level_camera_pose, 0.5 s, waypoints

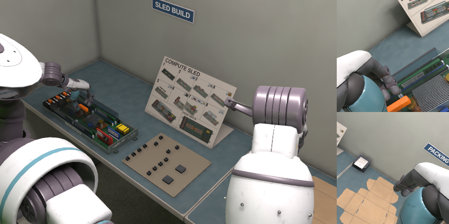R 266 602 615, 0 100 0, 67 0 75, 119, tips 21 -14 152, 30 130 154, 6 130 155. L -386 1047 1427, 2 100 4, -66 4 -75, 36, tips 21 -27 153, 34 -83 154, 9 -84 155. Base. Camera 1133, 1 60 80, 100 -2 0
R567650404500600500567500575119t500500500i500500500m500500500 L404762607502600504434504425036t500500500i500500500m500500500 B500500500

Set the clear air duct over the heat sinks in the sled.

L397739600501600504434504425031t500495500m500499500
